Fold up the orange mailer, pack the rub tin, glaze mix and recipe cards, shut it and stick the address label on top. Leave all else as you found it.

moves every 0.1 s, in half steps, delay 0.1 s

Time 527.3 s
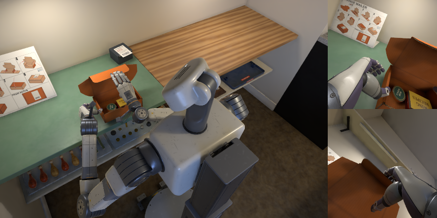C550 R444716470450520584478403510093t515493625i521601625m504600625r488601622l472599605e554745445 L416739446532557576592500461047t515485624i521423625m504422625r488422622l473420609e434748325

R502518496479504487500
R501520494474504484500i500495501 Lt494501500
R501520497473504482500e488506486
R499516498473506482500i500494501e483502490
R497514499472506483500 Lt494501500
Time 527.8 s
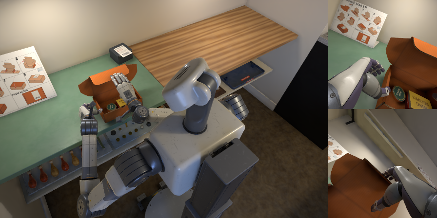C550 R444720468455538581468409526094t515493625i521602625m504601625r488601622l472599605e552747442 L416739446532557576592500461047t515485624i521423625m504422625r488422622l473420609e434748325

R497512502472504483500i500494501
R497512502473504482500
R496510505473504482500i500494501
R495510506475504485500m500498500
R495508506485504489500m500497501
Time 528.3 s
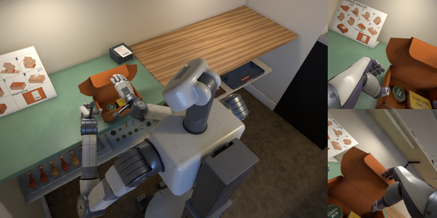C550 R444723468466562570457423548093t515493625i521600625m504602625r488601622l472599605e546747439 L416739446532557576592500461047t515484624i521423625m504422625r488422622l473420609e434748325

R498504504495502496500m500497501 Lt494500500
R503492498508498504500
R505476494517496510500i501498501
R505454497521496513500i501500501e509492520
R501436502522498514500m500500499e501484526
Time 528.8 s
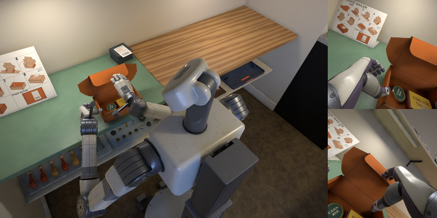C550 R445721467466562570457423548090t515493625i521597626m504599626r488601622l472599605e545746439 L416739446532557576592500461047t515484625i521423625m504422625r488422622l473420609e434748325

R501424502517498510500i500501500m500501499 Lt494501499
R508424497508498504500i499502500
R534446486495500496500i499503499m500501500
R559478479482504488500
R564496480477504487500e503506493
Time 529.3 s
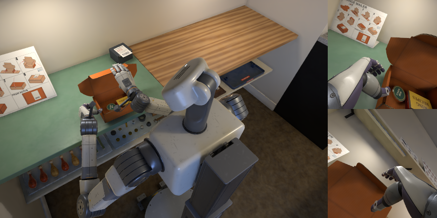C550 R448703466461553575461417539092t515493625i521600626m504600625r488601622l472599605e543743443 L416740446532557576592499461047t515485624i521423625m504422625r488422622l473420609e434748325

R556498483479504487500 Lt494500499
R532500490489502491500 Lt494500500
hold
R498502501
hold
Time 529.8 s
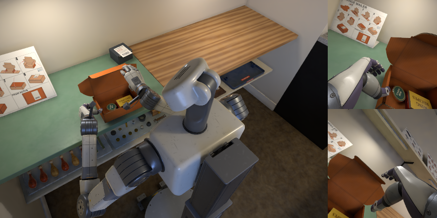C550 R460703462468566568455426551090t515493625i521596627m504600625r488601622l472599605e543744442 L416740446532557576592500461047t515485624i521423625m504422625r488422622l473420609e434748325

Lt494499499
hold
R505502507492500503500t500511500i500496498m500488500r500488500l500490504
R515502514480498509500l500489504
R522504519469496514500t500509499i500494498m500488500r500488500l500488503e515504504 Lt494499500
R525506522465496516500t500509499i500492499m500488500r500488500l500491500e524496520
R526506524465496516500t500511500i500488500m500489500r500490500e528492527
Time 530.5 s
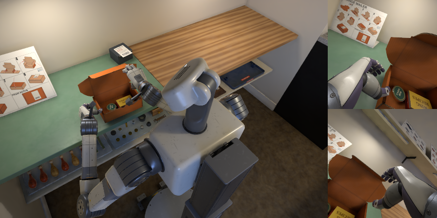C550 R463703464463572558459431560071t515504625i521591625m504588625r488589622l473585610e545745442 L416740446532557576592499461047t515484624i521423625m504422625r488422622l473420609e434748325

R526506524466496514500t500505500i500489500m500495500r500495500e533488534
R526506524466496514500t500504500i500495500m500497500r500498500e539484539
R526506524464496515500t500503500i500497500r500499500e539492525
R527508525465496516500t500505500i500498500m500498500e531506503
R527508525465496516500t501517498i500490499m500495499
